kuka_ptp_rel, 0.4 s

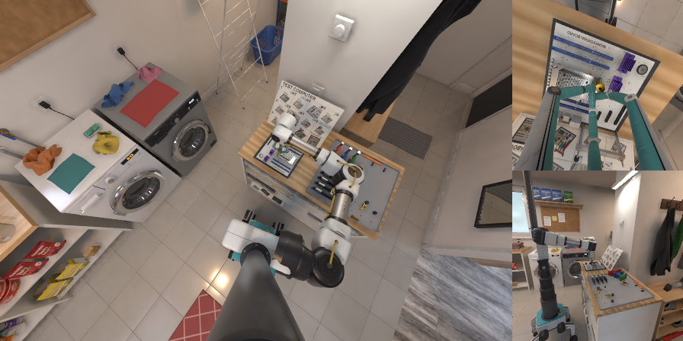R joints 78 13 -86 93 77 -92 12, 567 67 83, 1 0 -100, 40 92 0, 10, tips 0 -9 199, -13 4 195, -7 -9 197. Torso joints 423. Base. Camera 38 13 1062, 33 14 -93, 37 -93 0

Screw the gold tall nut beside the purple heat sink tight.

PTP_REL {A1 -0.74, A2 -0.23, A3 0.94, A4 -0.36, A5 -0.59, A6 -0.74, A7 10.12}
GRIP(20.8)
SET_thumb({thumb_x 0.0, thumb_y 1.0, thumb_z 0.1})
